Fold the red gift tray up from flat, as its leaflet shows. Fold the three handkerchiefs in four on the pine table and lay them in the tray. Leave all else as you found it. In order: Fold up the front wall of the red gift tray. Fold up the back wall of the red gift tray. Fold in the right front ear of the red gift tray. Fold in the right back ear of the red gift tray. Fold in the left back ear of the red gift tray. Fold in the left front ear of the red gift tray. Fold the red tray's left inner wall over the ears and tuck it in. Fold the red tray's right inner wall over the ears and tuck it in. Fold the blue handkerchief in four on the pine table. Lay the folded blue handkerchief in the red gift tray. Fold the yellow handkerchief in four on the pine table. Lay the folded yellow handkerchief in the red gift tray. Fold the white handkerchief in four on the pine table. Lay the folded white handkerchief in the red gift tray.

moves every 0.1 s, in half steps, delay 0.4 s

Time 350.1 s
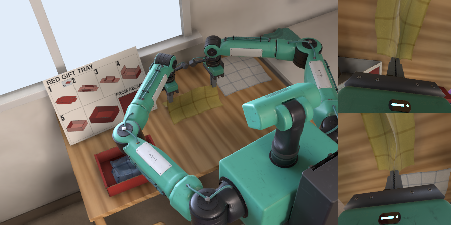C546 R523797577500600500462500593002e614745556 L474797556500600500539500408002e442755470

R527462453499522498500e526480496 L517462494500522500500
R530470448499526498500e526480496 L520468498500526500500
R528478443498530501500e528486495 L523478499500530500500
R527484441498534501500 L521484501500534500500
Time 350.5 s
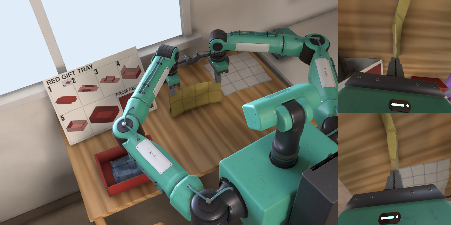C546 R528786570499600500471500596002e619740556 L477786555500600500530500405002e443749470

R525486441499534498500 L521486501500534500500
R523490440499534498500 L526490502500534500500
R520490439500534500500 L528492503500534500500
R519492441498534501500 L528492503502534499500
